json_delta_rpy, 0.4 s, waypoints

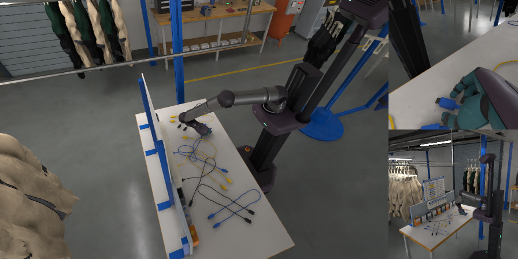R 442 -137 14, -55 -28 -79, -45 89 0, 16, tips 16 25 124, 16 68 125, 7 43 75, -10 40 66, -21 39 59. Base. Camera 863 679 1087, -23 -61 -76, -94 34 1

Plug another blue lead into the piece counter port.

{"arm": {"position": {"x": -0.1, "y": 0.0, "z": -0.2}, "grip": 0.04, "thumb": {"thumb_x": 0.0, "thumb_y": 7.9, "thumb_z": 0.1}, "index": {"index_x": 0.4, "index_y": -9.3, "index_z": 0.1}, "middle": {"middle_x": -0.8, "middle_y": 0.6, "middle_z": -0.4}, "ring": {"ring_x": 0.0, "ring_y": 0.0, "ring_z": 0.2}, "little": {"little_x": -0.3, "little_y": 0.1, "little_z": -0.5}}}
